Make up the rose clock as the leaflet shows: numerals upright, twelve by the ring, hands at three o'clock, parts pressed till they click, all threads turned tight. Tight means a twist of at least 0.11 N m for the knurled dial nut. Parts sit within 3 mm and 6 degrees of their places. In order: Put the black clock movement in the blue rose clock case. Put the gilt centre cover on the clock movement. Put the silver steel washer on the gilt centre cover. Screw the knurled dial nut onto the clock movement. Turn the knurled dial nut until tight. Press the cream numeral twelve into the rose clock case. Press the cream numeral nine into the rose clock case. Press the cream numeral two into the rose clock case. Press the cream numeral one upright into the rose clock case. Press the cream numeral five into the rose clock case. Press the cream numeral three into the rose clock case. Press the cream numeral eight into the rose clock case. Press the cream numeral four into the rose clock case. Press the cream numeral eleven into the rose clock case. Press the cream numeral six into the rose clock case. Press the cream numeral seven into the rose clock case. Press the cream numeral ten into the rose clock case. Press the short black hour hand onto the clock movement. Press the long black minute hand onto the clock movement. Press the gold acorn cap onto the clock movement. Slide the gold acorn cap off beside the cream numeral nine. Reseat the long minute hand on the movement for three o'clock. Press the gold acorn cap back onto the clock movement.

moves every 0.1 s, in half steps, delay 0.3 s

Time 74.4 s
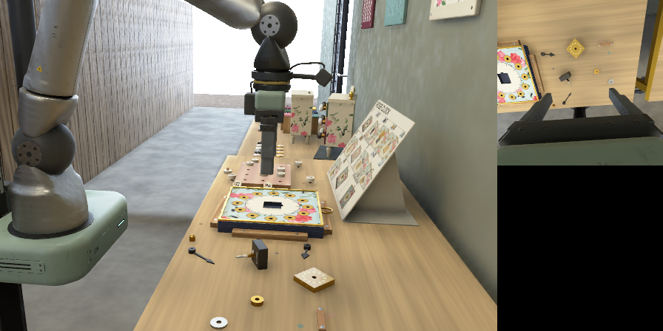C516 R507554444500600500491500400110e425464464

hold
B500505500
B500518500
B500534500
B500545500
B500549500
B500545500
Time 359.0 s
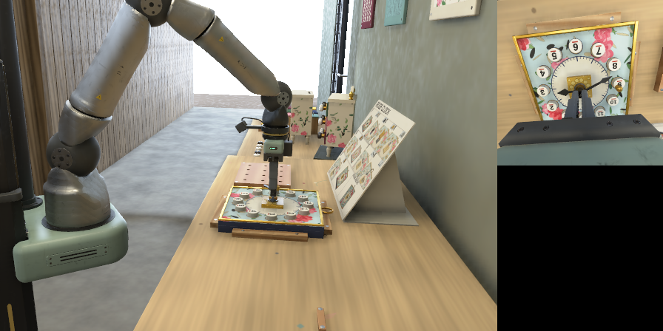C516 R515593527500600500511500599006e445484499

hold
hold
hold
R500502500500544500500
R500502500500588500500
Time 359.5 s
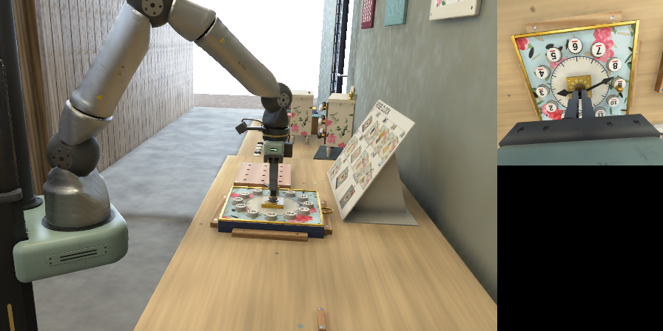C516 R515594527500600500511500599006e446484499

R500502500500602500500
R500502500500604500500
R500504500500604500500
R500504500500604500500
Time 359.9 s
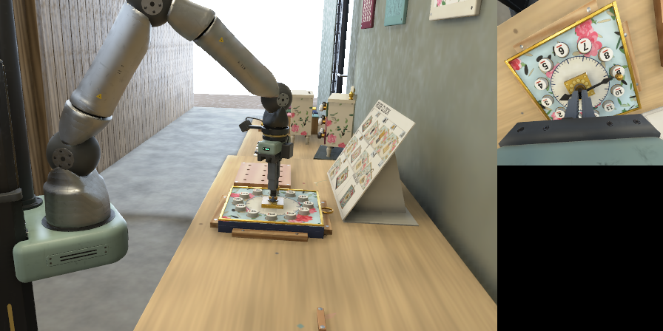C516 R515594527501600500550500587006e445484501

R500504500500604500500
R498504499500604500500
R498504499500604500500
R498504499499598502500
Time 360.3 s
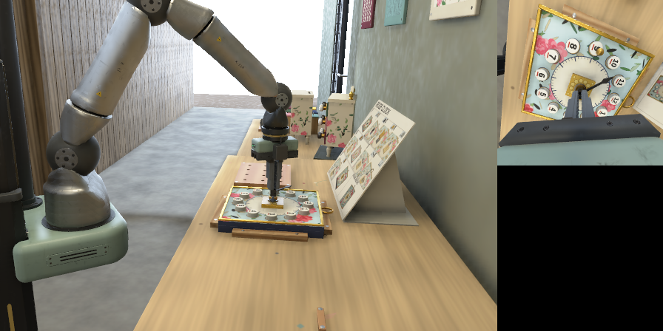C516 R515594527501600500597499526006e444483506

R498504499499560502500
R498504499500520500500
R498504499502504501500
hold
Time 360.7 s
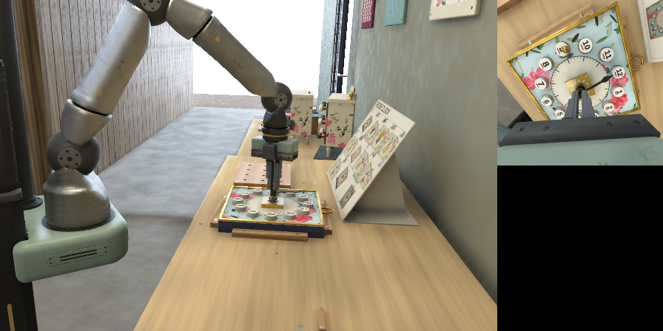C516 R515594527500600499589499455006e443483511

hold
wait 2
R498504499500504500500
R498504499500508500500
R498504499499506502500
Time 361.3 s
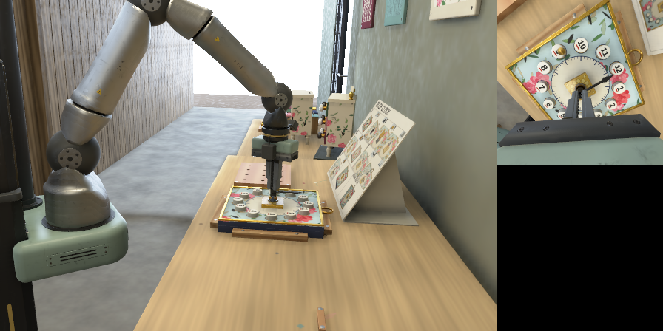C516 R515594527500600500587500451006e443483511

hold
hold
hold
hold
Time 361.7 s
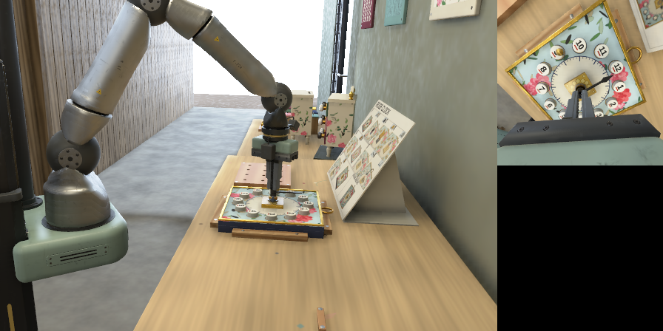C516 R515594527500600500585500448006e443483512

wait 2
R498508499
R498512499
R498518499
R498522499
R498530499
R498534499
R498534499
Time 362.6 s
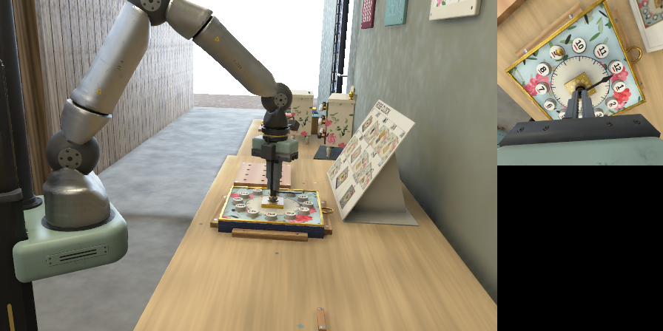C516 R515594527501600500585499447006e443483512

R498532499
R498522499
R498512499
R498506499
R498502499
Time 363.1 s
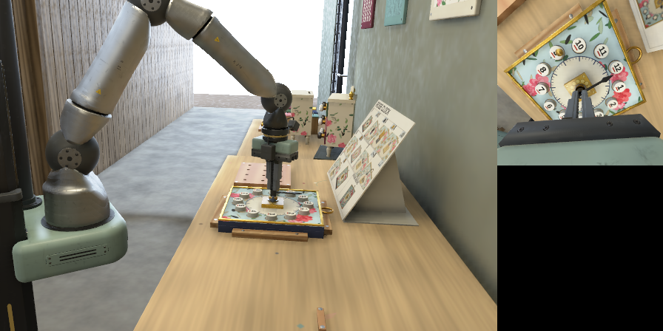C516 R515594527501600500585499447006e444483512

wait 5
R498498499
R498494499
hold
R500498500500500500518
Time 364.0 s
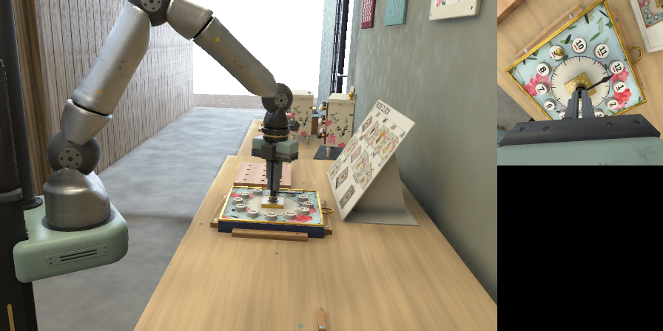C516 R515594527500600500585500448006e443483512

hold
hold
hold
hold
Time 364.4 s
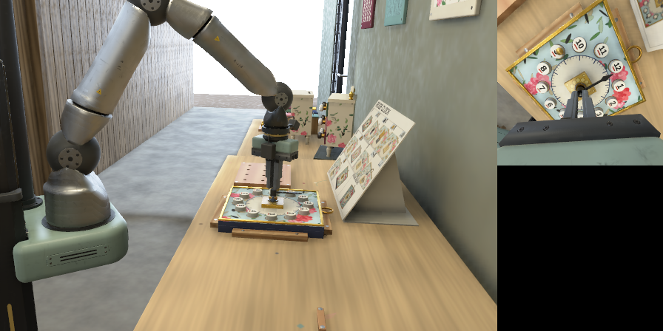C516 R515594527500600500585500448023e443483512

R500508500
R500514500
R500510500
hold
R500500500500500500476
hold
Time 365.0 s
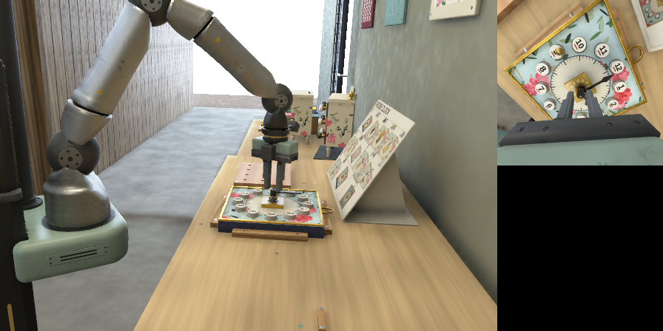C516 R515595527500600500585500448024e444483512

hold
hold
hold
hold
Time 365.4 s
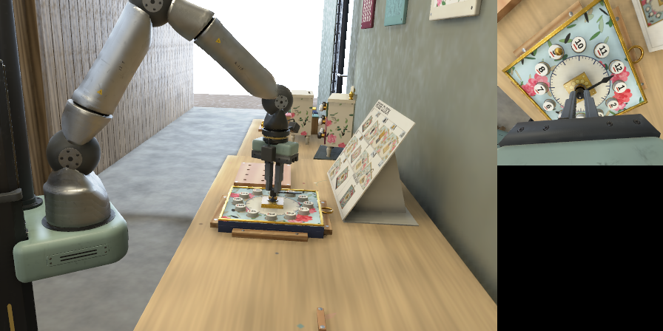C516 R515595527500600500585500448014e444483512

hold
hold
hold
R500498500
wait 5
R500496500498500499511
hold
R500498500500500500500
hold
R500496500
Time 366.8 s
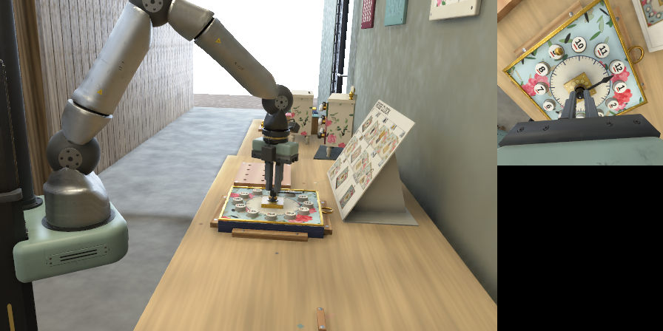C516 R515595527500600500585500448022e444483512

R497484500
R501476508
R505476525
R508486549500500500503
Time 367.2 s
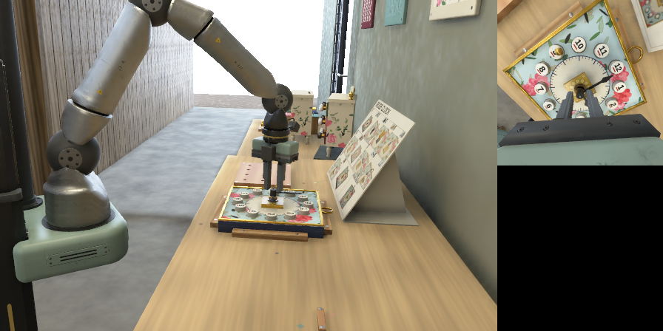C516 R515595527500600500585500448025e443483512

R513498574
R515512581
R513528574
R508534552
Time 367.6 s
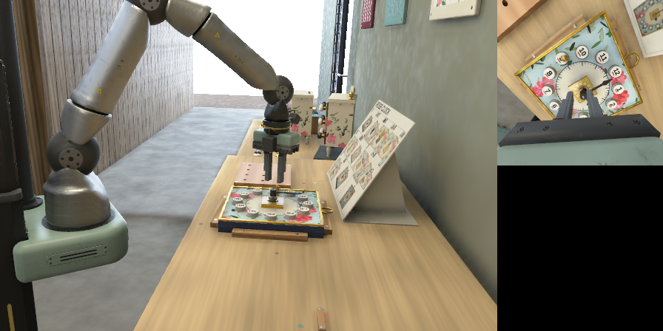C516 R516590533500600500585500448025e442483513

R504530527
R501520508
hold
hold
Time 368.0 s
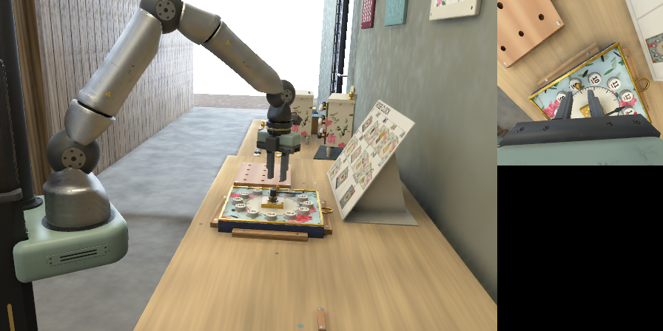C516 R519595548500600499585500448028e448487520

hold
hold
hold
hold
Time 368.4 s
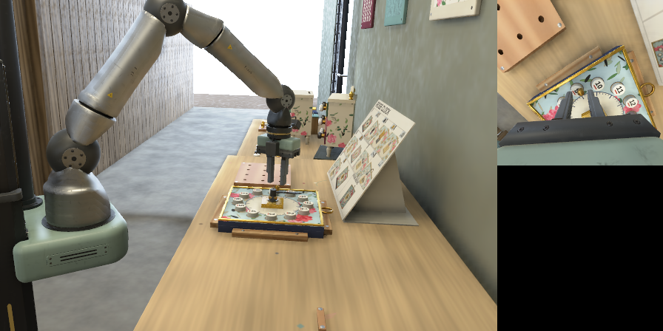C516 R519598549500600500585500448028e449488521

hold
R501508498
R503518500
R503522500
R500520500
hold
R500504500
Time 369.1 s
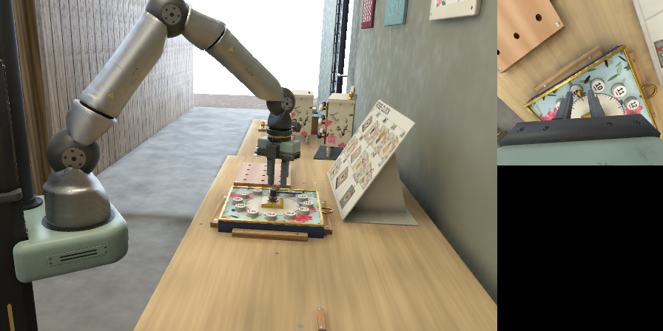C516 R519600549500600500585500448028e450489521

R500500500500500500472
hold
hold
hold
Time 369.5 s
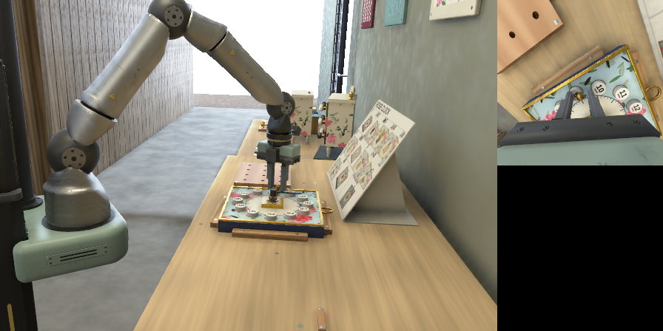C516 R519602549500600500585500448028e451490522

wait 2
R500486500
R500468494
R495448469
R490440441
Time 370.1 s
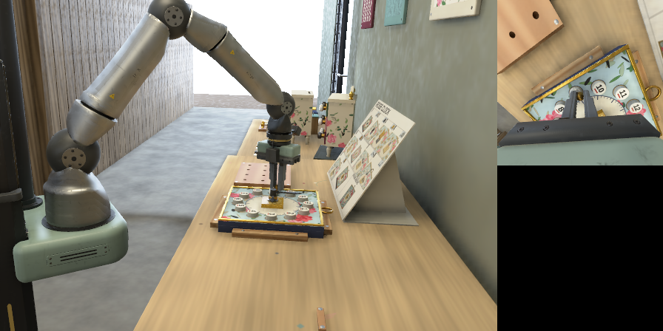C516 R519602549500600500585500448013e451490522

R485456419
R486480412
R488500431
R493510459
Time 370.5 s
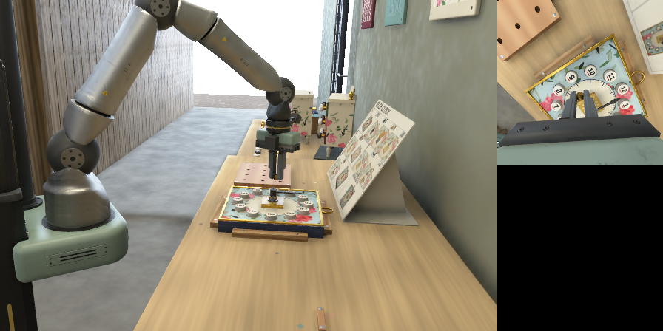C516 R518591540500600500585500448013e446485517

R497510485
hold
R500500500
hold
